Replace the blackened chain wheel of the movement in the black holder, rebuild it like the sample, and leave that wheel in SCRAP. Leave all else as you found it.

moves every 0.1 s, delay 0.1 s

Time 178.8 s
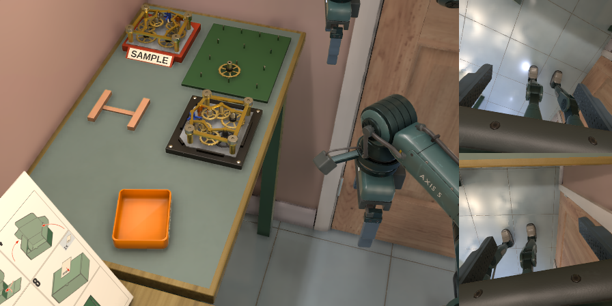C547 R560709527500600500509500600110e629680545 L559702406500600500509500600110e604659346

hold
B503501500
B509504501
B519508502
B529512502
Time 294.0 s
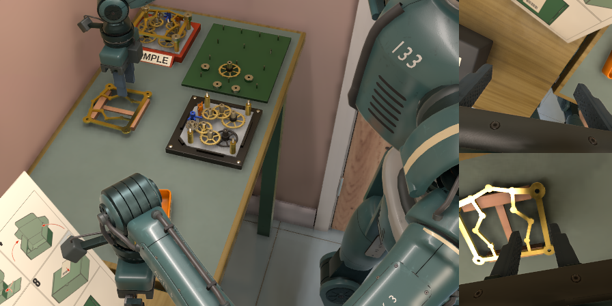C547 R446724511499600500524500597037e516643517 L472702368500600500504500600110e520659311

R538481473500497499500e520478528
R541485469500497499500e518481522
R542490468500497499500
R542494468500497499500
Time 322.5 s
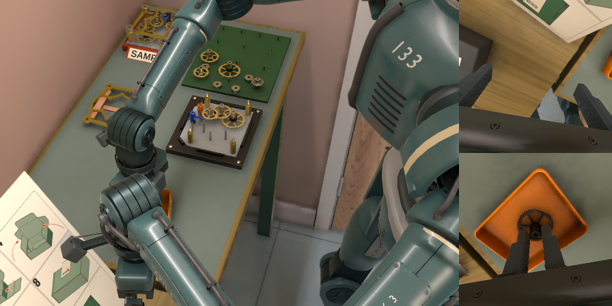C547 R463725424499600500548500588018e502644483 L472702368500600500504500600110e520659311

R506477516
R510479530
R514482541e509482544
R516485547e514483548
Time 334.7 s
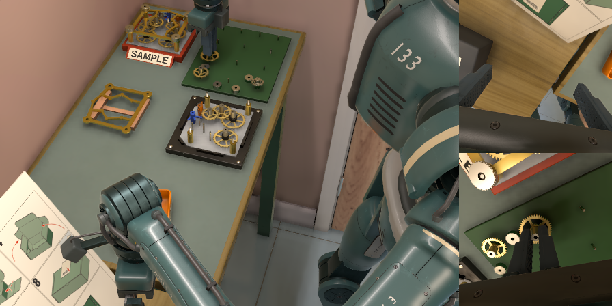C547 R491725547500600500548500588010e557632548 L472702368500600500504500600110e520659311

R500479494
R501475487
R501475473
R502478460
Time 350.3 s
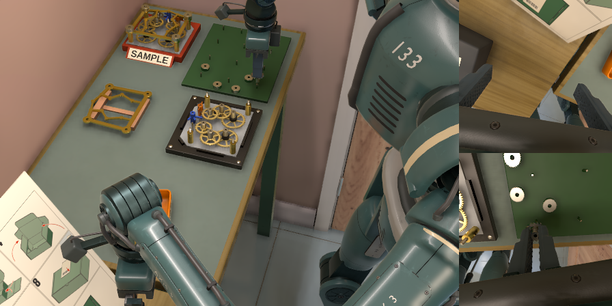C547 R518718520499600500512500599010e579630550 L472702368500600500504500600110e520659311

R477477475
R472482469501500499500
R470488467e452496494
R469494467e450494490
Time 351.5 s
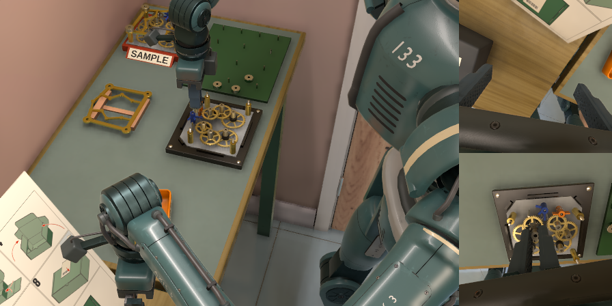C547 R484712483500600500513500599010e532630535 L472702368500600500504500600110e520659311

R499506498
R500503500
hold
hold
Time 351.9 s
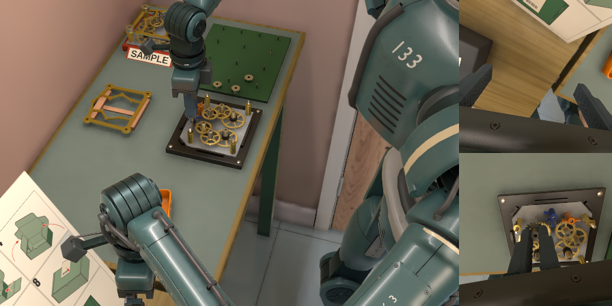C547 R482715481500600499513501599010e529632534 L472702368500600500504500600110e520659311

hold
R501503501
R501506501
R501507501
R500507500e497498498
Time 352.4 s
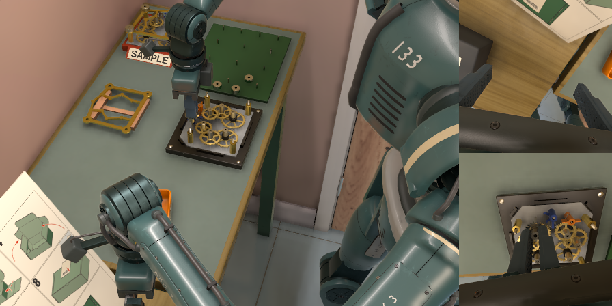C547 R482717481500600499513501599010e529633534 L472702368500600500504500600110e520659311

R500508500e497501497
R500507500e498502498
Re499501499
hold
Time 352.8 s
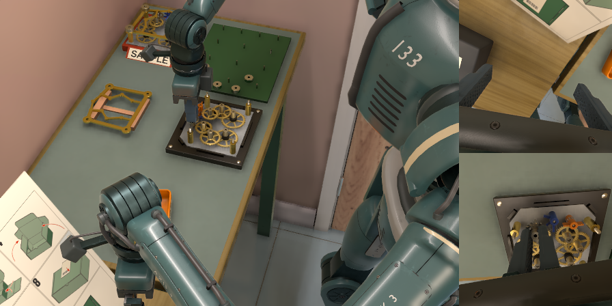C547 R483720481500600499513501599010e528633533 L472703368500600500504500600110e520659311

hold
R500500500
R500501500
R500504500
R500507500
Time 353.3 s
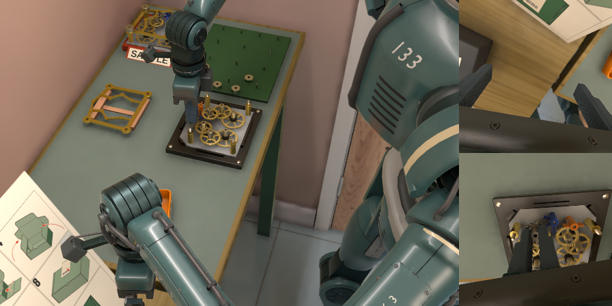C547 R482720481500600499513501599010e528633533 L472702368500600500504500600110e520659311

R500508500
R500507500
R500505500
R500503500500501500510
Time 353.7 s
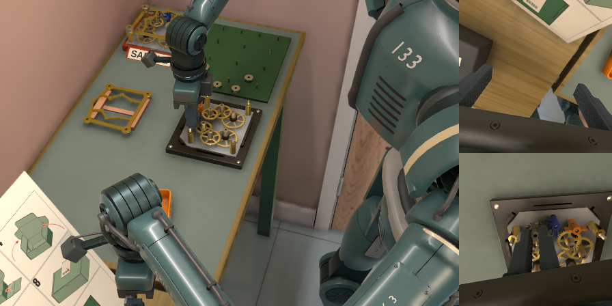C547 R482724481500600499513501599010e528635532 L472702368500600500504500600110e520659311

R500502500500501500508
hold
hold
R500498500
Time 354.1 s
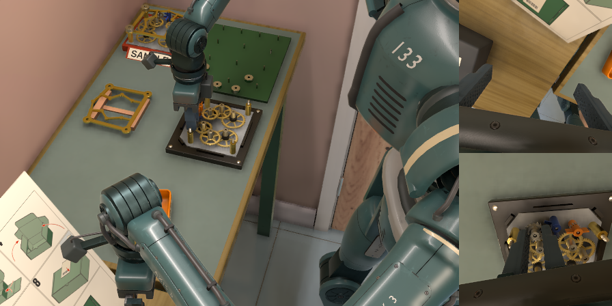C547 R482724481500600499514501599018e528635532 L472702368500600500504500600110e520659311

R500491500
R499483501
R492481506
R483483513500502500520
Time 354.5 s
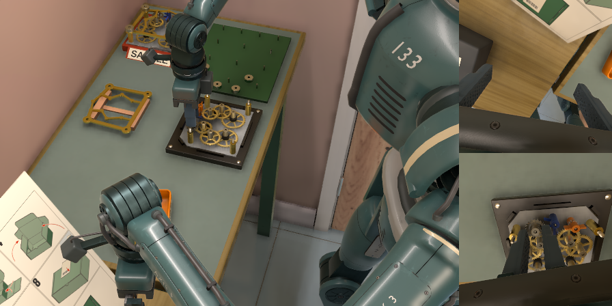C547 R482721481500600499514501599018e529633533 L472702368500600500504500600110e520659311

R471487522500503500500
R462492528500503500500
R458496531500503500500e491499492
R458500531500503500500e487501488
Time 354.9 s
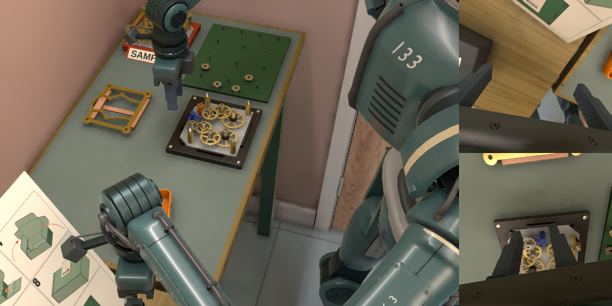C547 R469714492500600499518501598038e527632532 L472702368500600500504500600110e520659311

R458504532500503500500e484505484
R459509531501503500500
R461515529501503501500
R465520525500503501500
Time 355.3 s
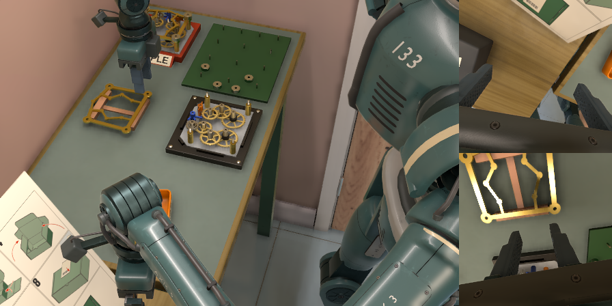C547 R452717506500600500522500598038e519636523 L472702368500600500504500600110e520659311

R477522518500503501500
R488521509501503501500
R496513503501502501500
R499505500
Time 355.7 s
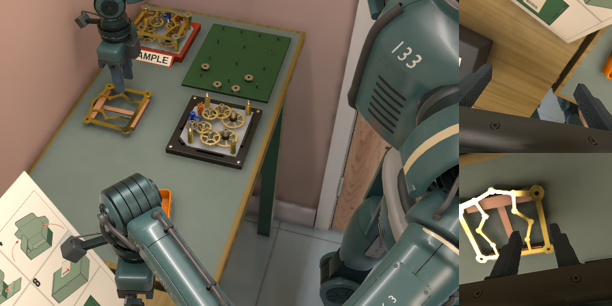C547 R444725513500600500526500596038e514643515 L472702368500600500504500600110e520659311

hold
hold
R499507501
R499513501
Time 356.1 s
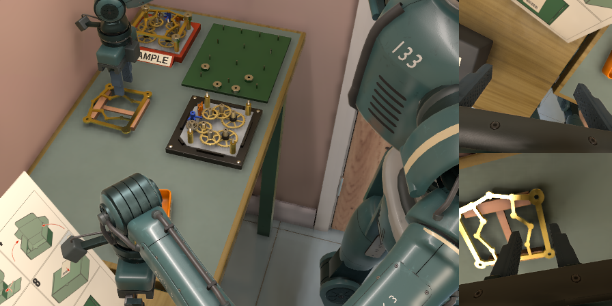C547 R444726513499600500527500596038e514644515 L472702368500600500504500600110e520659311

R499513500
R500509500
R500506500
R499503500
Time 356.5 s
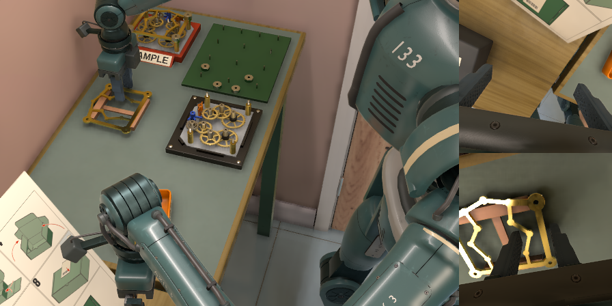C547 R444731513500600500527500596038e513647512 L472702368500600500504500600110e520659311

hold
R500501500
R501501500500500500462
hold
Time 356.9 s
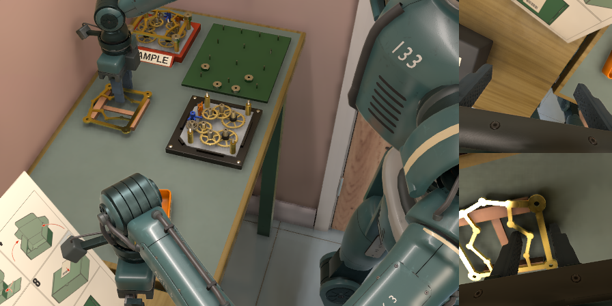C547 R443731513500600500527500596038e513647512 L472702368500600500504500600110e520659311

hold
hold
R500499500
R500497500
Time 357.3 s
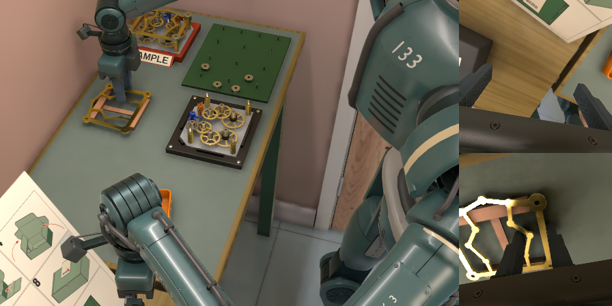C547 R444732513500600500526500596029e513647512 L472702368500600500504500600110e520659311

R500494500
R500489500
R500485499
R504479499
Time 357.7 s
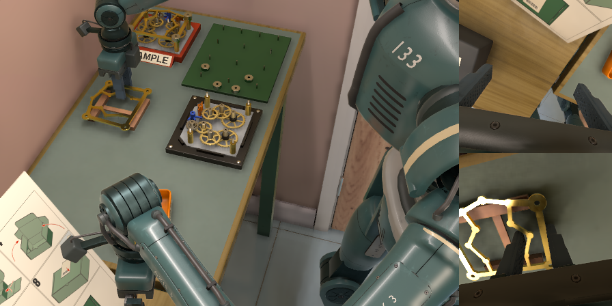C547 R444729513500600500527500596029e514646513 L472702368500600500504500600110e520659311

R512475497e510479523
R525474493e518474532
R538476490e527475537
R546482488499500499500e531480535
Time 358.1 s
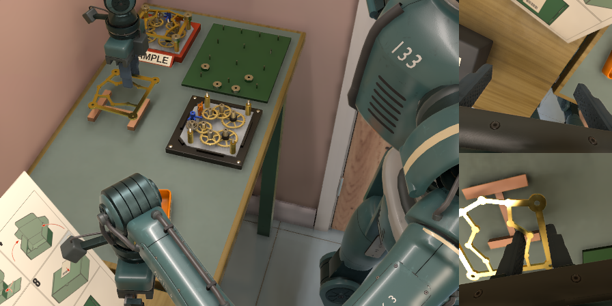C547 R453717510499600501526500596029e522635527 L472702368500600500504500600110e520659311

R548487486
R548492486
R549495486500499499500
R549498486
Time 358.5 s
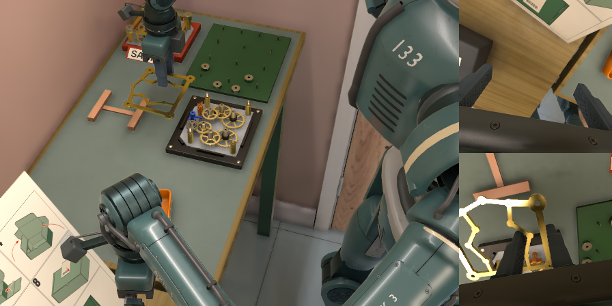C547 R473713504499600500526500597029e535630538 L472703368500600500504500600110e520658311

R549500486
R546503487
R543505488e519498510
R533507490e513500506
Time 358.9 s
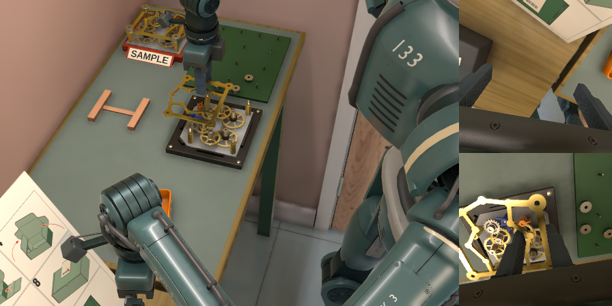C547 R493715498499600500526500597029e546630544 L472703368500600500504500600110e520659311

R522507493e509503504
R511507496e503503501
R504506499e500501500
hold
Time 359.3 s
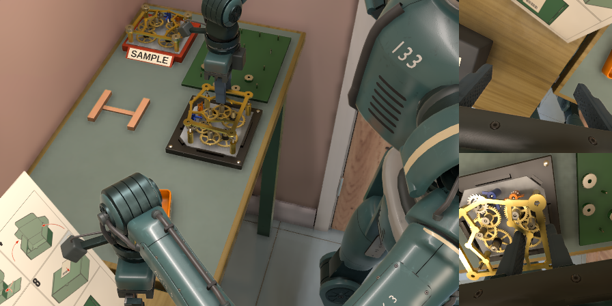C547 R499718496500600500526500597029e548631544 L472702368500600500504500600110e520658311

R500501500
hold
hold
R500502500500499500500
R500505501500498500500
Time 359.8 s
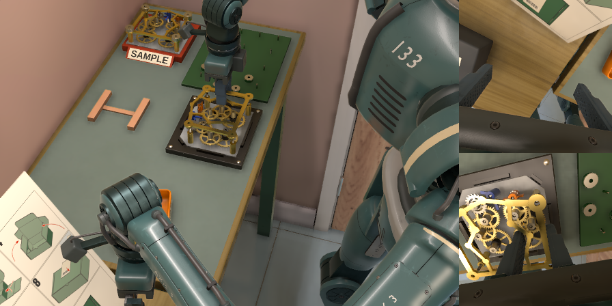C547 R499719496500600500525500597029e547631544 L472702368500600500504500600110e520659311

R500507501
R500507500
R500508500
R500508500
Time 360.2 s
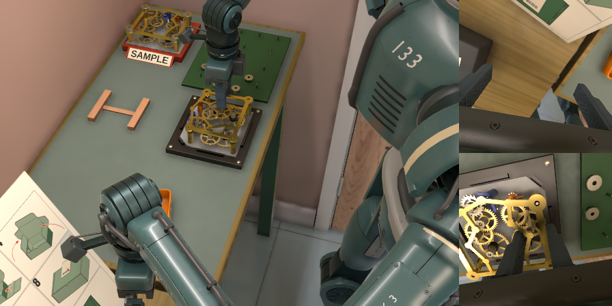C547 R499722496500600500524500597029e546632544 L472702368500600500504500600110e520659311

R500505500
R500502500
R500501500
hold
hold
